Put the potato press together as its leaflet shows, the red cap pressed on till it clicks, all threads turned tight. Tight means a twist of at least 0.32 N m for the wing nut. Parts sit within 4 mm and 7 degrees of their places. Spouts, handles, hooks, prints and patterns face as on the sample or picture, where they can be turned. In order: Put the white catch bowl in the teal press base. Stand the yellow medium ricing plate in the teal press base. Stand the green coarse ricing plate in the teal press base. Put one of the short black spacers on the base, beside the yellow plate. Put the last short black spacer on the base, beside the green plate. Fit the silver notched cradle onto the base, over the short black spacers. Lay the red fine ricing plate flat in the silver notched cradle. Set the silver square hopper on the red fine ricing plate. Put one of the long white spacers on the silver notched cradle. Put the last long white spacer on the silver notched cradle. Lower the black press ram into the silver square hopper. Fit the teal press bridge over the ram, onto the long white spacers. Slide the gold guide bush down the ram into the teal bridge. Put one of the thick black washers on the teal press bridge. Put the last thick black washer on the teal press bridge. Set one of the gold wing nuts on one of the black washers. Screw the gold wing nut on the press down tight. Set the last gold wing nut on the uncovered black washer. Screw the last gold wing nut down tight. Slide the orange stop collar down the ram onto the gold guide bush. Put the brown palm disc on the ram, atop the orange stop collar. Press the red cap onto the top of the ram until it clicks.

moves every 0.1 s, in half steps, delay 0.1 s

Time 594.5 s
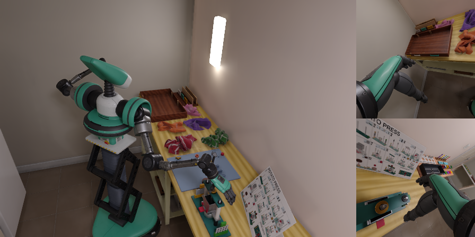C532 R571739466499600502591501459096t515488623i521606624m504606625r487607621l472605602e481728506 L387701710500600500451500413096t515512623i521394624m504394625r487393622l472396602e304692661

R483428546500482500500t500515501i500487501m500490500r500490500l500493504
R472460569500470500500t500516501i500486501m500488500r500487500l500491504
R466498583500464500500t500514500i500488500m500488500r500487500l500491504
R466526587502462500500t500514500i500488500m500488500r500487500l500492503
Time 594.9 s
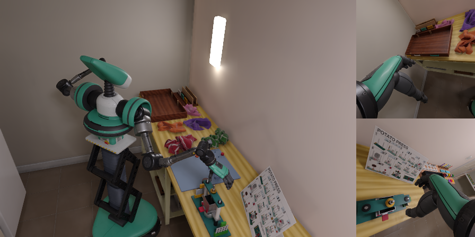C532 R567729476500600501596500473074t515504624i521592625m504595625r487594621l472596606e480728505 L386701710500600500451500413096t515512623i521394624m504394625r487393622l472396602e304692661

R466540589502462500500t500514500i500489500m500488500r500487500l500491502
R468544589502462502500t500513500i500488500m500488500r500488500l501488501
R465546591502462502500i500488500m500488500r500488500l500487500
R465546591502462500500t500502500i500495500m500489500r500495500l500488500
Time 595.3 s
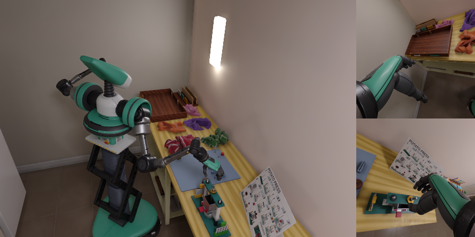C532 R559738498499600501600501504039t515522624i521574625m504577625r487576621l473580609e470739511 L386701710500600500451500413096t515512623i521394624m504394625r487393622l472396602e304692661

R465546591502462500500t500501500i500496500m500495500r500495500l500494500
R465546591502462500500t500499500m500501500l500497500
R466546589502462500500t501504499i500495499m500500499
R466544589502462500500t500501500i500499500m500498500
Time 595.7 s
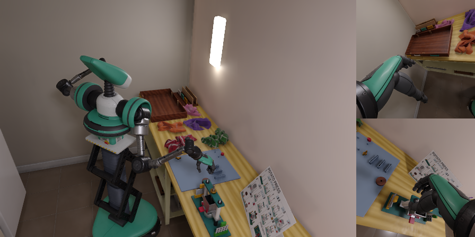C532 R552747517500600501595500532034t515523624i521570625m504573625r487571621l472573609e461745517 L386701710500600500451500413096t515512623i521394624m504394625r487393622l472396602e304692661

R467544591502462502500t500502500i500499500m500498500
R467544591502462502500t500498500i500502500m500500501
R466544589502462500500t500499500m500499500
R466544589502462500500
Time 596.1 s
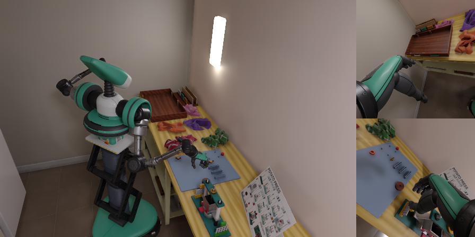C532 R545755533499600501584500554033t515523624i521570625m504572625r487571621l472573609e455748521 L386701710500600500451500413096t515512623i521394624m504394625r487393622l472396602e304692661

R466544589502462500500
R466544589502464500500t500501500
R466542589502464500500
R466542587500462500500
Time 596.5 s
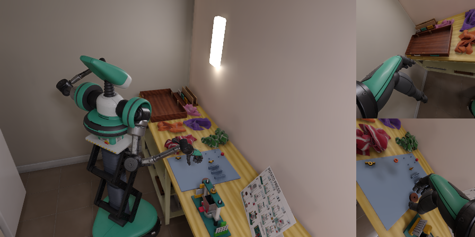C532 R538765553499600501566499575032t515523624i521571625m504571625r487571621l472573609e449750526 L386701710500600500451500413096t515512623i521394624m504394625r487393622l472396602e304692661

R466542587500462500500
R468542587502462500500e495494489
R468540589502464500500e507478459
R468540587502464500500e525468438
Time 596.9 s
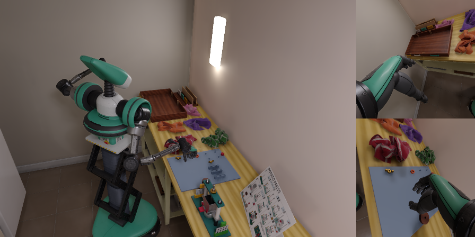C532 R530774572499600501543499590032t515524624i521571625m504570625r487571621l472573609e446750527 L386701710500600500451500413096t515512623i521394624m504394625r487393622l472396602e304692661

R468542587502462500500e543464439
R466544587502462500500e550478466
R466544587502464500500
R468544583502466500500
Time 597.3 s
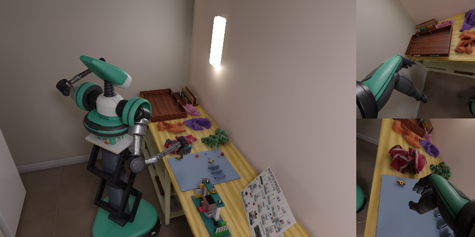C532 R522784592499600501513499599032t515524624i521571625m504570625r487571621l472573609e456744517 L387701709500600500451500413096t515512623i521394624m504394625r487393622l472396602e304692661

R473542573500470498500
R477540558500476498500
R485538539502484500500
R492532521502490500500
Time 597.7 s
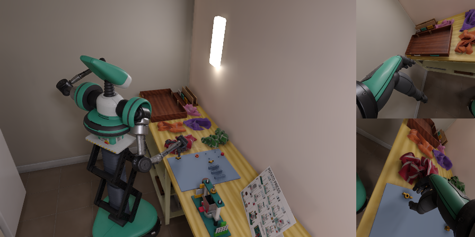C532 R517792604499600500496500600032t515524624i521571625m504570625r487571621l472573609e462747520 L386701710500600500451500413096t515512623i521394624m504394625r487393622l472396602e304692661

R497518508
hold
hold
hold
hold
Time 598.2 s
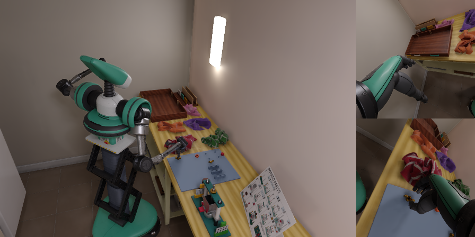C532 R517795606499600501493499600032t515524624i521571625m504570625r487571621l472573609e463748522 L386701710500600500451500413096t515512623i521394624m504394625r487393622l472396602e304692661

R500516498
R500530496498502502500
R500534496
R500528498
